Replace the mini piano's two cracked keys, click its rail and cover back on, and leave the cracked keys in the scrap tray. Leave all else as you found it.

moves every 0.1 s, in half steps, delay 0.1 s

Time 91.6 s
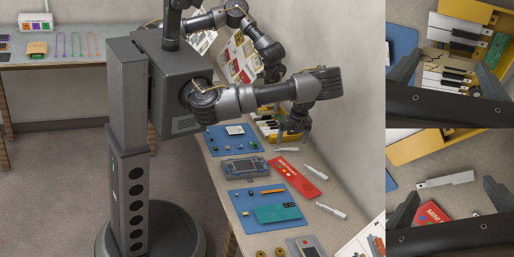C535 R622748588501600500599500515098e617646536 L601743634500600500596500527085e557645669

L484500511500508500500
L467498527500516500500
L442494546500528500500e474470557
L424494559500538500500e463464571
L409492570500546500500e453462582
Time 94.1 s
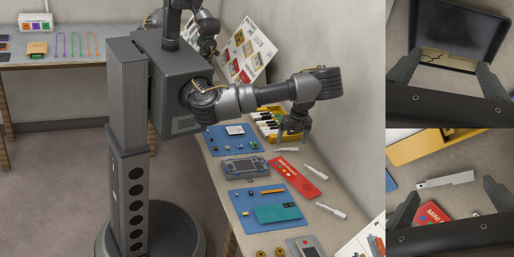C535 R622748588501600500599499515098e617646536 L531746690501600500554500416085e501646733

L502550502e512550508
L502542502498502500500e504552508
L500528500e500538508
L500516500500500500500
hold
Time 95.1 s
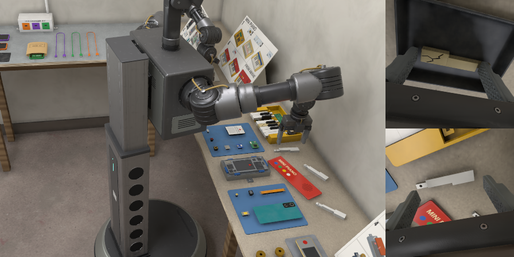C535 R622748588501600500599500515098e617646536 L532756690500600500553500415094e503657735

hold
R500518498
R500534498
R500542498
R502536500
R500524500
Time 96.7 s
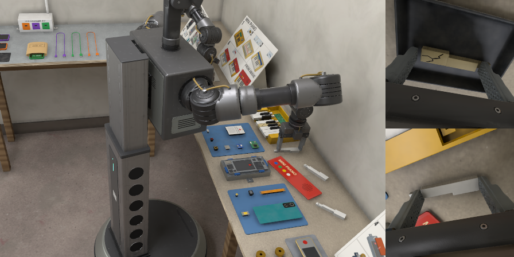C535 R622757587500600501599499515085e619652537 L532756690500600500553500415094e503657735

R500482500
R500472500
R500466500
R500462500
R500468500
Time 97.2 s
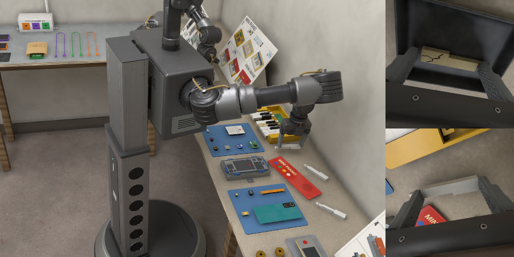C535 R622751587501600501599499515085e618649536 L532756690500600500553500415094e503657735

R500482500498500502500
hold
hold
hold
R496496506500514500500 L500484500
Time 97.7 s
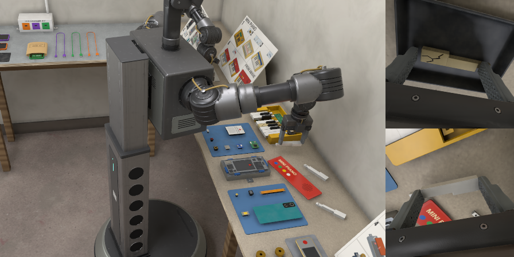C535 R622748588500600500599500515085e617646535 L532756690500600500553500415094e503657735

R491490516500532500500 L500464498
R485480527500554500500 L506442492
R482472537500570500500 L517432485
R478468545500584500500e493486532 L539440466
R478468549500592500500 L560458446
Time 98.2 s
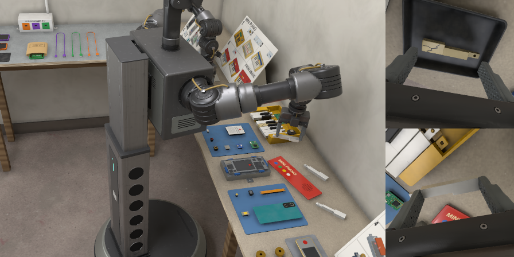C535 R619744593500600500597500476085e617646538 L534745688500600500553500415094e502650734

R478470551500594500500 L573472433e591466440
R476472551500594500500 L577478433
R474476553500594500500 L573482437
R472478555500594500500 L562488443
R472484559500596500500e488500554 L544502458
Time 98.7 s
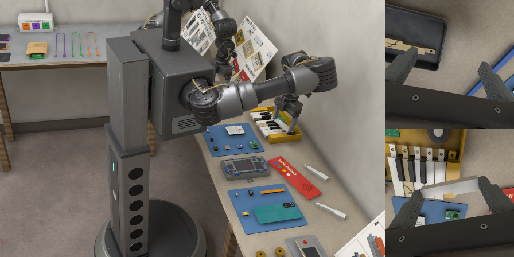C535 R614737606500600500550500413085e615645548 L551738672500600500553500415094e521642721

R474488559500596500500e482488557 L525516475
R472494559500596500500e480492559 L510516490
R471496561500596500500e482500555 L504508498
R472502559500594500500e478500559
R474508557500596500500e478506559
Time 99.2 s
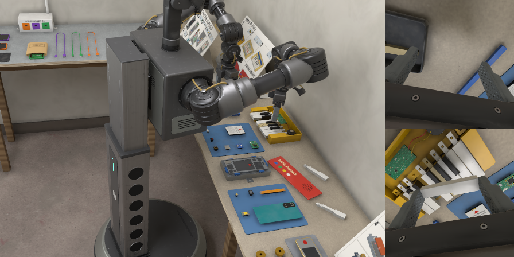C535 R607735621500600500471500404085e611644562 L556740668500600500553500415094e529644715

R474516555500596500500
R474522551500594500500e484526551
R480532541500588500500e484524545
R487540531500580500500e491530534
R491540516502556500500e499536518
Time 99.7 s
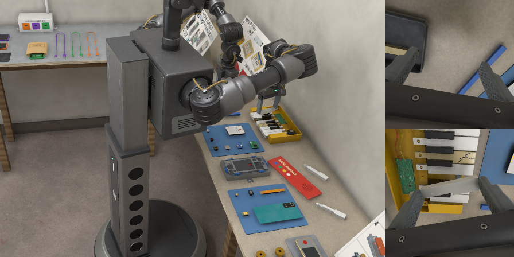C535 R601740633500600500412500453085e607648575 L556740668500600500553500415094e529643715

R496534506502534500500
R500520500
R500508500500504500500
R500500500
hold
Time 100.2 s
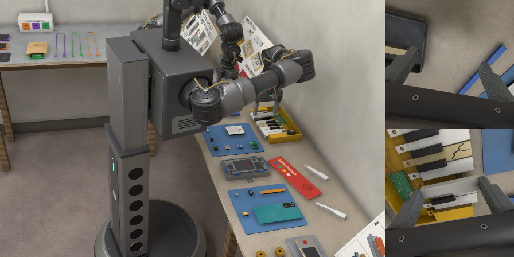C535 R600746635500600500404500473085e607654578 L556740668500600500553500415094e529644715

hold
R502502498
R502506496
R500510496
R500512498
R500512500
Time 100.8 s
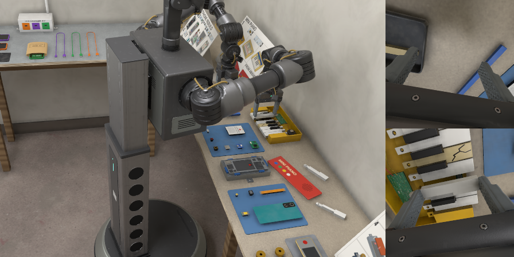C535 R601747634500600500404500473085e607655578 L556740668500600500553500415094e529644715

R500512500
R500508500
R502506500
R502506500
R500510500
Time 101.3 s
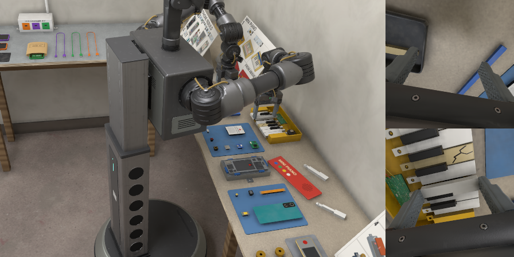C535 R601750634500600500404500473085e607657578 L556740668500600500553500415094e529644715

R500512500
R498514500
R498512500
R500510500
R500506500
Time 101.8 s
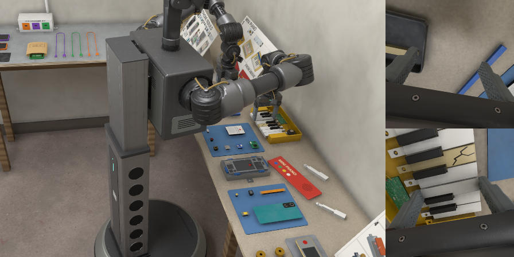C535 R601753634500600500404500473085e607659579 L556740668500600500553500415094e529644715

hold
hold
R500502500500500500509
hold
hold
hold
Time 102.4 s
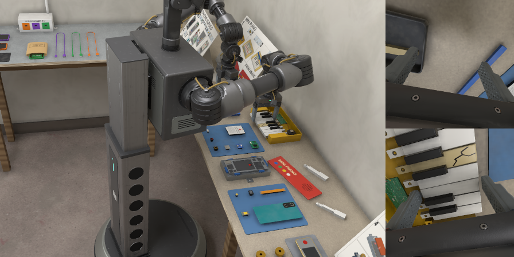C535 R601753634500600500404500473094e607659579 L556740668500600500553500415094e529644715

R500490500 L506500492500494500500
R498472500 L521500481500484500500
R503456480500490500504 L540500464500470500500
R512450446500470500500 L560502444502456500500
R522460413500452500500e529450419 L575502429502444500500e567506425
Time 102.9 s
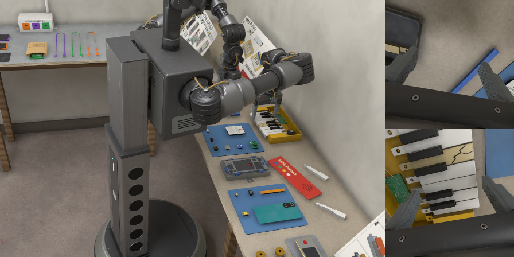C535 R601749634500600500404500471095e608656577 L560740665500600499562500421094e532644712

R529478389500442500500e534460399 L587502418500436500500e570506415
R531496375500438500500e533470389 L594500414500430500500
R529506373498438500500e531484383 L592502416500430500500
R527508373498436502500e523492387 L589502418500432498500
R527508373498436500500e517492383 L592502416500432498500
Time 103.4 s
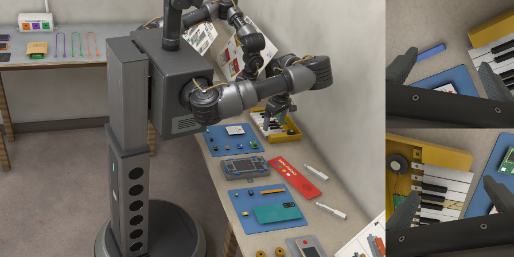C535 R607744607501600500428501430098e615647553 L581741645499600500593501464094e549647691

R525510373500436500500 L589504418500434498500
R523510373500436500500 L581508423500438500500
R523508371498436500500 L566514441500448498500
R521506373498436500500 L544522460500462498500
R527502377498436500500e481518369 L523520481500476498500
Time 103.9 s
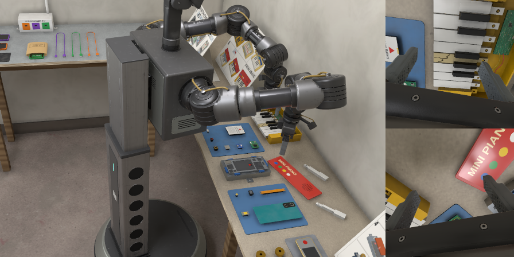C535 R613746576500600501476501403098e617647522 L601743626499600500598501517094e559654667

R539498379500436500500 L508512494
R549496380498436500500
R557496382498436500500
R561494386498436500500
R565496387500434500500
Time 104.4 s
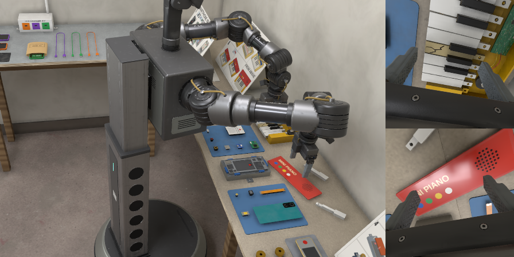C535 R623746546500600500529500404098e610651492 L604745624500600500596500528094e561657663

R565496389500436500500e463508434
R565498389500436498500e466506447
R564498393498442498500e474510459
R560502400498452498500e481524467
R549508416498468500500e489520480
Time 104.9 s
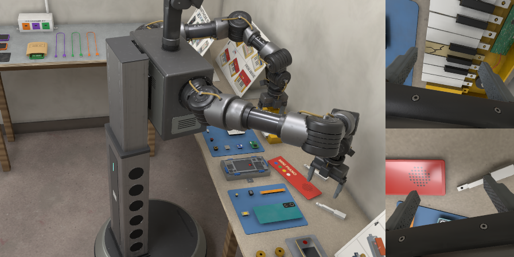C535 R639745518500600501574501433098e601654476 L604745624500600500596500528094e560657663

R536514441
R521514467498494498500
R509508486
hold
hold
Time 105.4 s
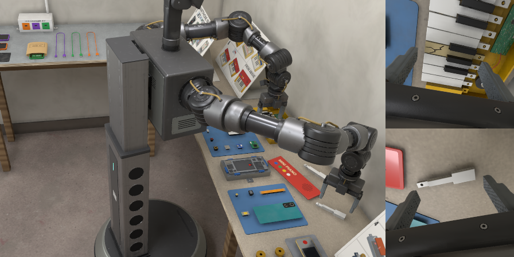C535 R647748505500600500583500445098e599657473 L604745624500600500596500528094e560657663

L500514500
L500530502
L498536502
L498530502
L500520500
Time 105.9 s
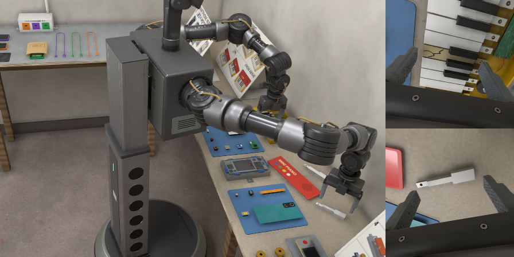C535 R647748504500600500583500444098e599657473 L604750624500600500596500528094e561660663

L500512500
hold
hold
hold
L500500500500500500489
hold
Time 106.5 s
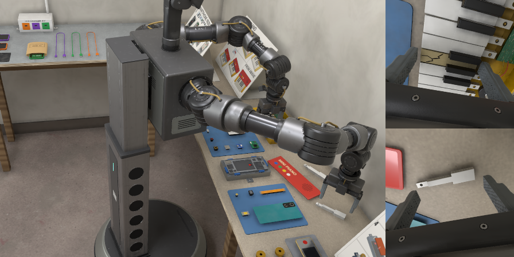C535 R647748505500600500583500444098e599657473 L604753624500600500596500528094e561662663

hold
hold
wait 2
L498496500500500500497
L498492500
L500488500
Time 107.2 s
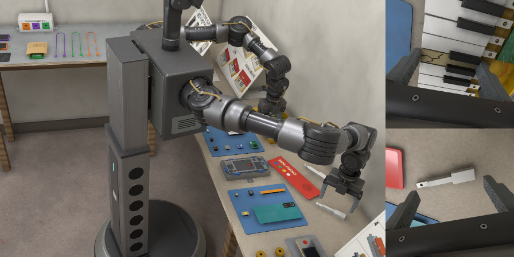C535 R647748505500600500583500444098e599657473 L604753624500600500596500528085e561662663

R500498500 L500486500
L500482502
L500478502
L500470502
L498462500e496466496
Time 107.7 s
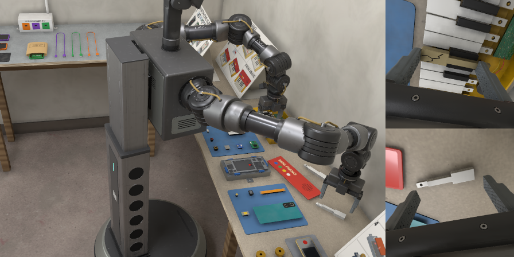C535 R647748504500600500583500444098e599657473 L604749624500600500596500528085e561660663

L498464500e494460496
Le496474496
L500494500
hold
hold
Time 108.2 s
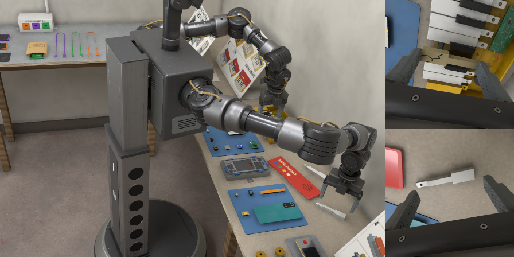C535 R647748504500600500583500444098e599657473 L604743624500600500596500528085e560653663

L485498515500508500500
L467498533500518500500
L445494560500530500500
L429494579500540500500
L416492593500546500500
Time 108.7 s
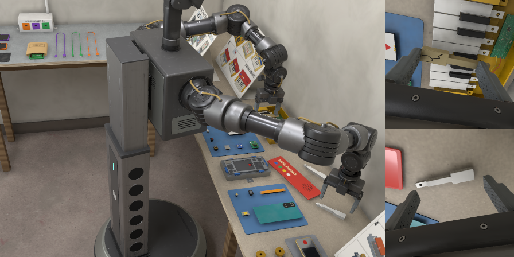C535 R647748504500600500583500444098e599657473 L598742629500600500599500517085e558652671

L408492596500548502500
L408492598500550502500
L408492598500550502500e430474603
L408494600500550500500e422476599
L406492600500550500500e416480593
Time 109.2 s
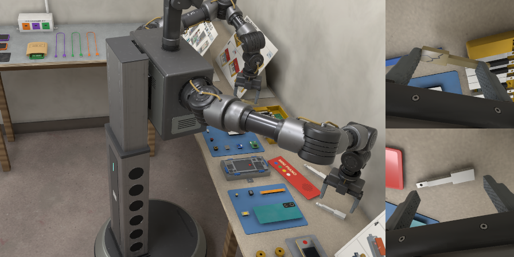C535 R647748504500600500583500444098e599657473 L577741653500600500597500476085e544646698

L408492598500550502500e410486592
L408492598500550502500e402490586
L410494598500550502500e395494582
L410496596500550500500e387500577
L412506592500548500500e387510569
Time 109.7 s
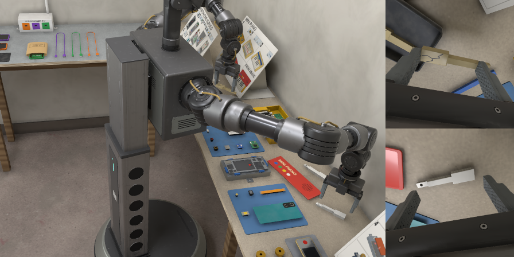C535 R647748505500600500583500444098e599657473 L555739678500600500578499437085e521642721

L423518581500544500500
L450532554502532502500
L477536527502520502500
L494528508
hold
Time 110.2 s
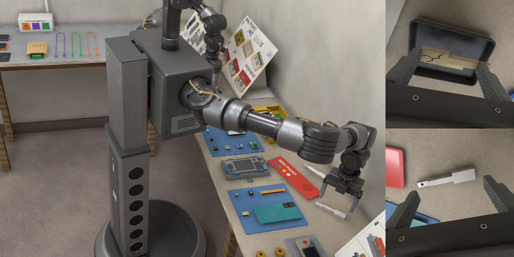C535 R646748505500600500583499444098e599657473 L539744694500600500554500416085e501647733

hold
hold
hold
L496520500
L494540498
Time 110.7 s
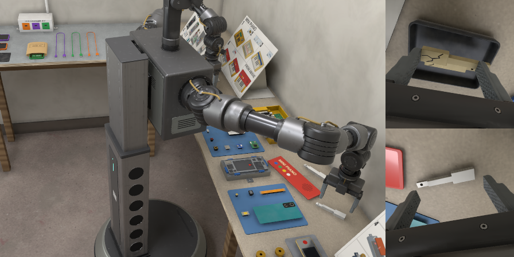C535 R647748505500600500583500444098e599657473 L539745694500600500553500415085e502649734

L494550498
L498544498
L498530500
L500516500500500498500
hold
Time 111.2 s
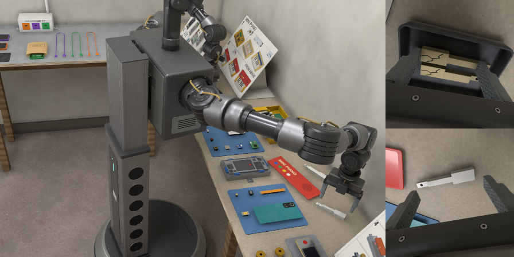C535 R647748505500600500583500444098e599657473 L538755694499600500553500415085e504656734

L500502500500500500509
hold
L500500500500500500500
hold
hold
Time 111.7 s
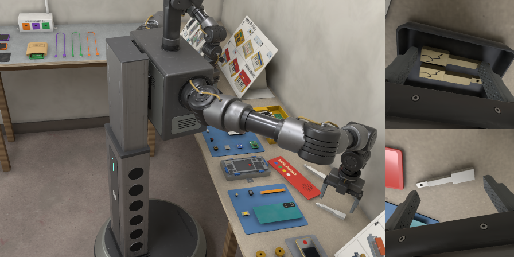C535 R647748505500600500583500444098e599657473 L538756694500600500553500415094e504656734

hold
R500518500
R502536498e506524502
R502544498e508530504
R500538500
R500524500
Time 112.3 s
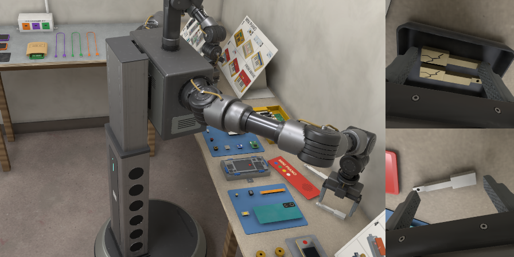C535 R647753504500600500583500444098e600661473 L538756694500600500553500415094e504657734

R500512500
hold
hold
hold
R498500500500502500485
R498500500
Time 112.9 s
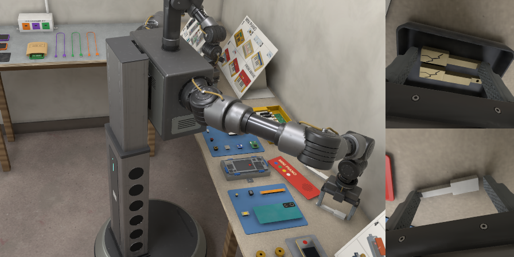C535 R647757504500600500583500444098e601662474 L538756694500600500553500415094e504657734

hold
hold
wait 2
R500498500500500500497
R500494500
R500484500
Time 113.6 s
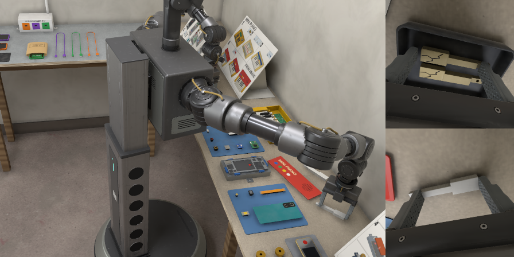C535 R647757504500600500583500444085e601662474 L538756694500600500553500415094e504657734

R500472500
R500464500
R500460500
R498468500
hold
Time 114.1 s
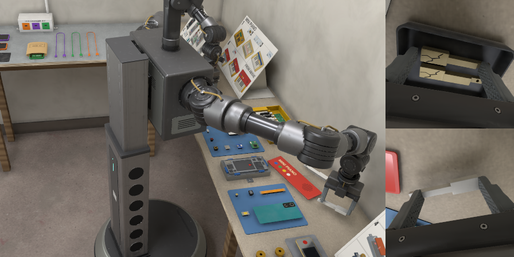C535 R647750504500600500583500444085e599660473 L538756694500600500553500415094e504657734

hold
hold
R491498518500502500500 L500480500
R480498537500508500500 L502456500e492464496
R463496565500526500500 L514428495e494440490
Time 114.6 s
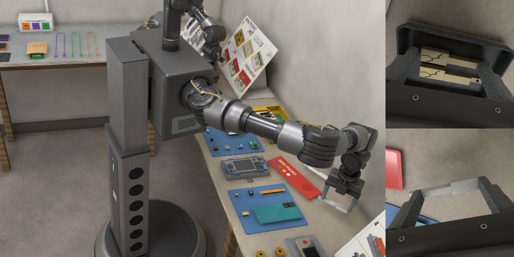C535 R646748505500600500582500443085e599659473 L538755694500600500553500415094e504656734

R453496582500544502500 L528412489
R444494600500558502500 L543406484
R440494608500564502500e528488543 L551412482
R439494612500566500500e534484557 L545434484
R439492616500566502500e537484566 L533456487
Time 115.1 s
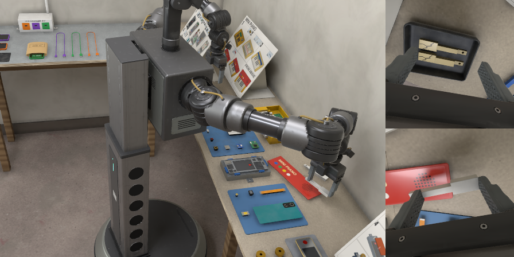C535 R635747526500600499556500417085e604658479 L545735691500600500553500415094e505641730

R443492616502566502500e539488578 L514482495
R449490618502566502500e539486586 L506494498
R455490620502566502500
R459488622500566502500
R465488623500566502500e527472617
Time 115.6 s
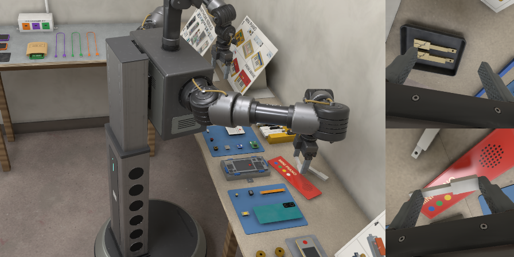C535 R622745555499600500503500400085e613654499 L550729690500600500553500415094e507637727

R469486625500568502500e519468623
R471484623502568500500e511478619
R467484623502566500500e507494612
R467484625502566500500e501496614 L500500500
R467486623502566502500e493498616
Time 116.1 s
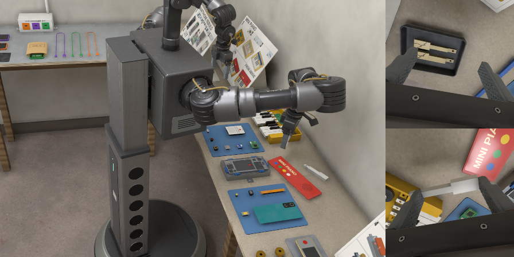C535 R614742585499600501449500414085e618650528 L550729690500600500553500415094e507637727

R465488623502566502500e483486615
R463492621502566502500e475486617
R465502613500562500500e474500609
R472514599500556500500e476520595
R481528565502540500500e485530563
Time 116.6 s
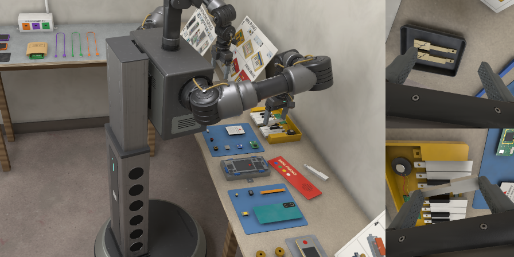C535 R606740615499600502411500454085e614648557 L550729690500600500553500415094e507637727

R493534532502524500500
R498526506
hold
hold
hold
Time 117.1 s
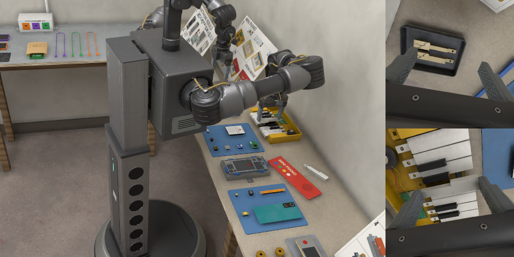C535 R603745624499600503404500473085e612653566 L550729690500600500553500415094e507637727

hold
R500504500494500498500
R500506498490498498500
R500506500490498498500
R500504500
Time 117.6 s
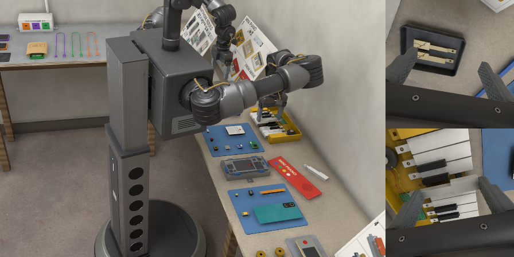C535 R603746624500600500404500472085e611653568 L550729690500600500553500415094e507637727

R500508500
R500510498
R500512498
R500510500
R502508500
